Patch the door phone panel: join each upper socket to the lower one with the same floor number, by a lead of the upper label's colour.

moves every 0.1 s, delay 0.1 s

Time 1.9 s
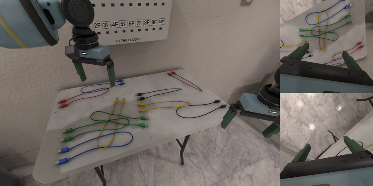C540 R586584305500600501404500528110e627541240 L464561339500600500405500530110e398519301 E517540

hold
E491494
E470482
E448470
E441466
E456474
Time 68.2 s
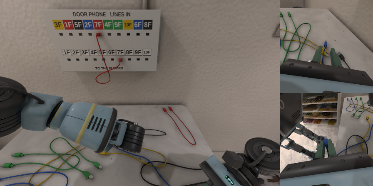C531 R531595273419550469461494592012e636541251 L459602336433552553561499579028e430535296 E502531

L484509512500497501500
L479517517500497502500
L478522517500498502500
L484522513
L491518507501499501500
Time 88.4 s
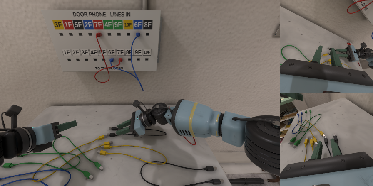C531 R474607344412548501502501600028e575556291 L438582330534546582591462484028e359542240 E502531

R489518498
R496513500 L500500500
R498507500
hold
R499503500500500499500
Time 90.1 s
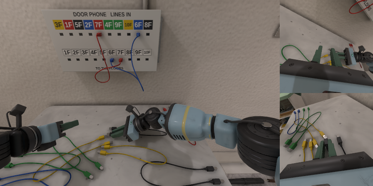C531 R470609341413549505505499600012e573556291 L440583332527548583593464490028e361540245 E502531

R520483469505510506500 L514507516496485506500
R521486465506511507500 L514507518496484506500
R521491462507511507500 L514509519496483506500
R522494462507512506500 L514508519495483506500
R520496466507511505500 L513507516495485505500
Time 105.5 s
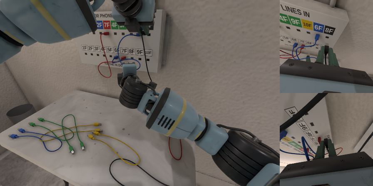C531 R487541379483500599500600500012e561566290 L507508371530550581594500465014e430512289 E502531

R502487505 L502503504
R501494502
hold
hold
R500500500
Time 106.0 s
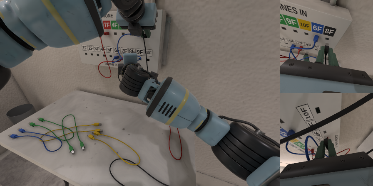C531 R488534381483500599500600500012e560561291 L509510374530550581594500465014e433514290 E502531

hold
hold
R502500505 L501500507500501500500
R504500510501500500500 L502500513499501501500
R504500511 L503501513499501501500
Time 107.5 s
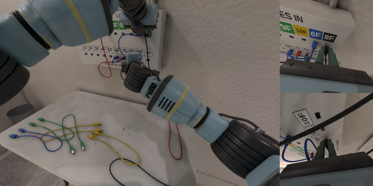C531 R490534387483499599500600501012e560560291 L511510381531551580593501464014e441514291 E502531

R502500504 L503500508
R502500505 L505500514
R502499506 L505500514
R503500508 L504501512
R504500511 L504501512
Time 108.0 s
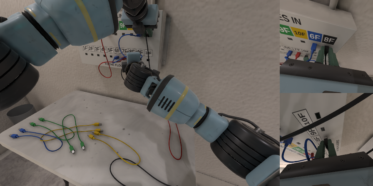C531 R491535388483499599500600501012e559560292 L512510383530552580593501464014e446514291 E502531

R505500514
R506500515 L502500508
R507500517 L501500504
R507500516 L501500503
hold
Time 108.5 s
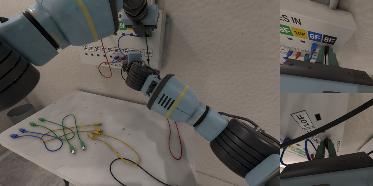C531 R491534390482499598500600500013e559559292 L511510384530552580593501464014e445514291 E502531

R505500509
R504500505
R503500504
hold
hold
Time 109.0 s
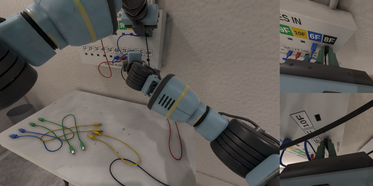C531 R491534390482499598500600501012e559559291 L511510383530551580593501464014e444514291 E502531

R502500501 L500500501
R501500498 L499500499
R501500497 L499500498
hold
hold
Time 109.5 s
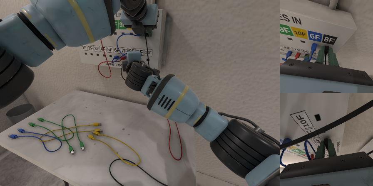C531 R491534389483499598500600501012e559559291 L511510382531550581593501464014e443514290 E502531

R501500497500501500516 L499500498500500500514
hold
hold
hold
hold
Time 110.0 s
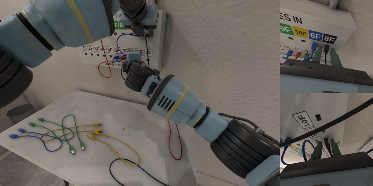C531 R491534389483499599500600501028e559560291 L511510382531550581593501464028e442515291 E502531

L500498500
R501499496500499500500 L499496497
R503499482e515504500 L495490486
R506500471e521508499 L491484476
R504500478 L492488481
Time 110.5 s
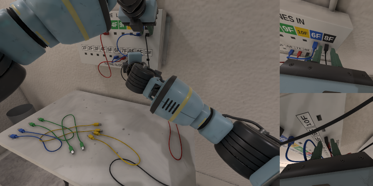C531 R492534384483499598500600501028e562561291 L509507378531550581593501464028e440513290 E502531

hold
L500501501
hold
hold
hold
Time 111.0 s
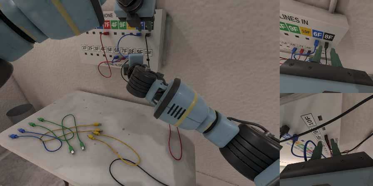C531 R493534380483499598500600501028e566562291 L508505375531550581593501464028e436512289 E502531

hold
R500514498 L498496494
R500529495 L495490487
R500542493 L492485480e486489494
R500549492 L492483476e484487492
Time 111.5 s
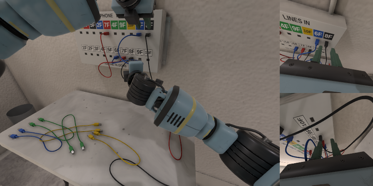C531 R493543379482499598500600501028e566566290 L507502371531550581593500464028e434511289 E502531

R500553490 L490483474
R500553489 L490485474
R498552486500500498500e506527488 L487492474500498499500
R497550482499499496500 L485500475500496497500
R495543475497497491500 L483511480500494495500
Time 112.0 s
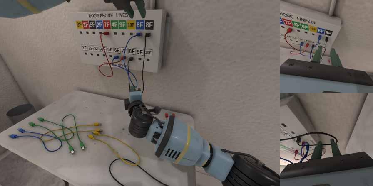C531 R492568373482499598501600501028e569583284 L501495358530550581594500465028e424506285 E502531

R493540469495496485500 L482518486500492493500
R492542466492495481500 L482523492500491493500
R491543465489494479500 L483524495500492493500
R489543465487493479500e513496500 L483526495500493493500
R500500506500501504509e498501500 L506491505500503503500
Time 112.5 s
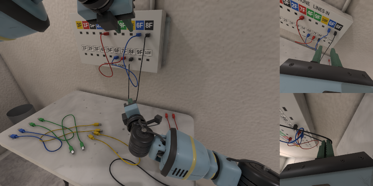C531 R490575361478499597522597506004e574586282 L492504350525546586597489478028e410511284 E502531

Re494507497
hold
hold
hold
R499512498
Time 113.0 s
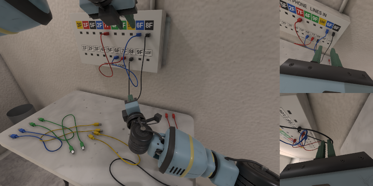C531 R490571363479494598518598510008e573586282 L493502351525546585597491476028e413510284 E502531

R499511498
R499510497 L500500500
R498509497
R499509498
R499509498
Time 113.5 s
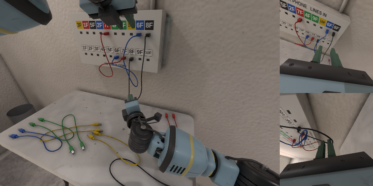C531 R490571364479495598518598509009e573586282 L493502351526546585597491476028e412510284 E502531

R499508499
R499507499
R499507499
R499506498
R499504499
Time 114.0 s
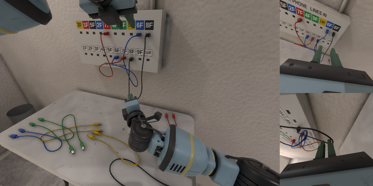C531 R490571364479495598518598509010e573585282 L493502351526546585597491476028e412509284 E502531

R500502499
R500495498497499499500
R501487496
R502486490
R503488485
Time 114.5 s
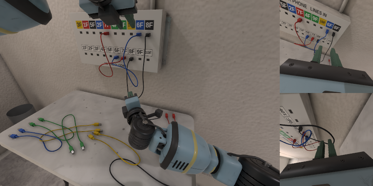C531 R491567363478498598519598506012e574583283 L493502351526546585597491476028e412509284 E502531

R504492481
R504495480
R503497483
R502499487
R501501492
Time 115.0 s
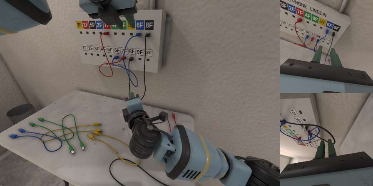C531 R493564353478498598519598506013e577584282 L493502351526546585597491476028e412509284 E502531

hold
R500500500
hold
hold
hold
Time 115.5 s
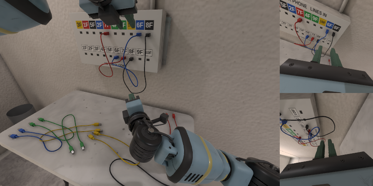C531 R493564352478498598519598506013e578584282 L493502351526546585597491476028e412509284 E502531

hold
hold
hold
hold
hold
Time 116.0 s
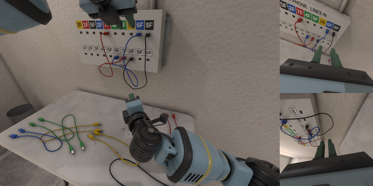C531 R493564352478498598519598506013e578584282 L493502351526546585597491476028e412509284 E502531

hold
hold
hold
hold
hold
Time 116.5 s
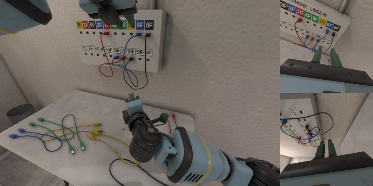C531 R493564352478498598519598506013e578584282 L493502351526546585597491476028e412509284 E502531

hold
hold
R497504495499498496516 L496507499500498498500
R493508490498496491500e506492503 L491515497500496496500
R490511487497493487500 L487522496501495495500
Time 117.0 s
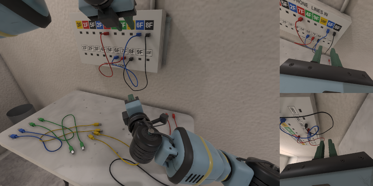C531 R492565350476500597523597505022e578584282 L492504351525546585597489478028e412510284 E502531

R488512486497492485500 L485525496501495495500
R488513485498491484500 L484528496500495494500
R487513486498491484500 L483527495501495494500
R487512487498490485500 L483527495501496496500
R487511488499490485500 L483527495500497496500
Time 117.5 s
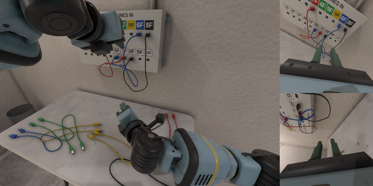C531 R485572342463513592549587507029e581579284 L484518348521542588597480486028e401519283 E502531

R488511490500490484500 L484527496500498496500
R488511492501489485500 L484527496500500497500
R488510493502489486500 L483527496500501498500
R488509494502488486500 L482527496500502498500
R487508495502488486500 L483526495499503499500e477516486
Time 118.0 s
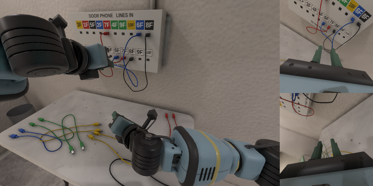C531 R478578337451524584569570521029e582572286 L474533346523540589596474487028e390529280 E502531

R488508496503488486500e500479506 L483526495499504500500e477513484
R488508496504487487500e499479505 L483527495499505500500
R489507497504487487500 L482526494498504500500
R490508498504488487500 L482526493498503500500
R490508497504487488500 L482526493498503501500
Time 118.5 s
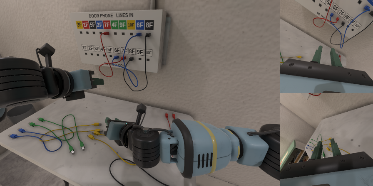C531 R472582335440533573577548542029e582561289 L465547343529542586594473481028e378538271 E502531

R490508497505487488500 L481526492498502501500
R491509498505487488500 L481525491498502501500
R491509498505486488500 L481526490497501501500
R492509498505486489500 L481525490497501500500
R492510498505486489500 L482525490498501500500
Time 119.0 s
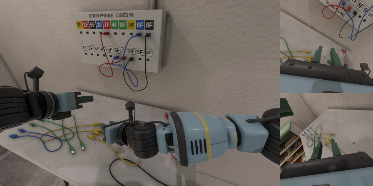C531 R467587334431541560572525565029e580551291 L455561338532546583594473479028e368544260 E502531

R491511499505486489500 L482525490498500501500
R489514500506486490500 L481525489497499501500
R488519501506487491500 L481524489497499501500
R487523503505489493500 L484521490497500501500
R486524505504492495500 L488516493498500501500
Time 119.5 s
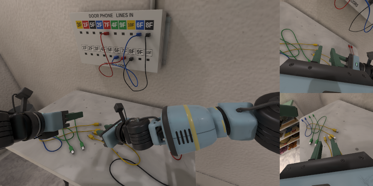C531 R461595334426549547556505583029e573541292 L444574332531550581594473481028e362548248 E502531

R489519505502496497500 L492511495
R494513503 L495507497
R498506501 L498503498499499500500
hold
L500500500500500500500
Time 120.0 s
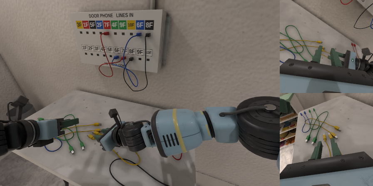C531 R457603336426550544552501586029e566545292 L441579330530552580595474482028e360549243 E502531

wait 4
L500500501
hold
hold
L501499500
hold
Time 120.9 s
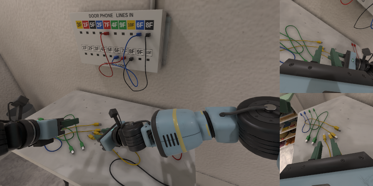C531 R457603336426550544552501586029e566544292 L441579330530552580595474482028e360549243 E502531

hold
R491502503501499500494
R480506506501498500500
R472514508501498499500
R472520508501498499500
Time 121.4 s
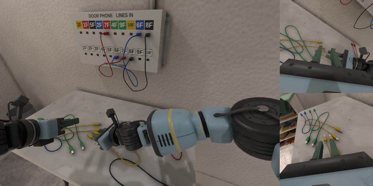C531 R453604337425550544550501586023e561545292 L441578330530552580595474481028e360549244 E502531

R480520506
R490517504
R496512502500500500500
R498507500
R499504500
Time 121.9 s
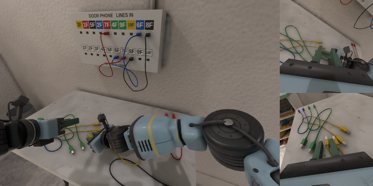C531 R444613340425550542549499587023e550552291 L441578330530552580595474481028e360549244 E502531

hold
hold
R499503500500500499478
R499502500
hold
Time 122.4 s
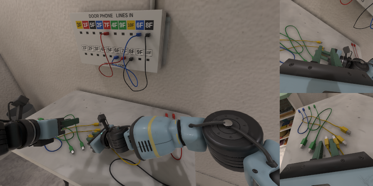C531 R444613340424550542548500588016e550553291 L441578330530552580595474481028e360549244 E502531

hold
hold
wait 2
R502496501 L501499501498496502500
R503490501 L502498501496492503500
R506483499501500501500 L504496501495489504500
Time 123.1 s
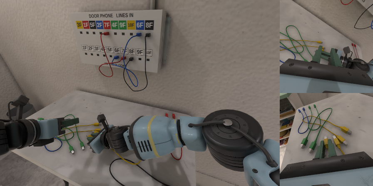C531 R444613340425550542549499587012e550552291 L441578330528553580595475484028e361549245 E502531

R511482497503500501500 L505494501493487506500e516491533
R515484496504500501500 L506494501492487506500
R518487495504501501500 L505494502492486505500
R519489494504501501500 L504495501491486504500
R520490494505500501500 L505494501491486504500
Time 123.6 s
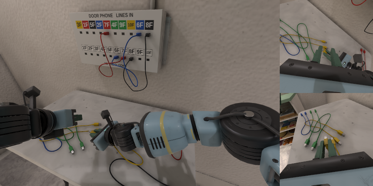C531 R450604338424547546549495587012e560549292 L444576331504565576598483509028e369545261 E502531

R521493494505500500500 L505494501491486504500
R521495494505501500500 L505494501491486503500
R521496493505501501500 L505494501490486503500
R521496493505501501500 L505494501490487502500
R522497494505501501500 L506494501490487501500e524483517
